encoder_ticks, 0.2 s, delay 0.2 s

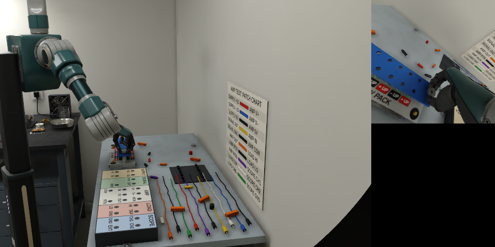R joints 8 50 -61 134 -8 -95 96, 321 -152 90, 0 1 -100, 88 -48 -1, 16, tips 14 31 124, 24 62 125, 6 63 125, -10 43 56, -22 42 50. Torso joints 890. Base. Camera -447 -1554 627, 61 75 -26, 78 -63 -1
2134,2612,1351,3569,1957,968,3146,16,14,31,124,24,62,125,6,63,125,-10,43,56,-22,42,50,890,0,0,2048

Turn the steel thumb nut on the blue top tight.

2129,2574,1368,3560,1952,899,3179,2,18,50,118,22,52,122,6,53,121,-11,43,55,-22,42,50,890,0,0,2048
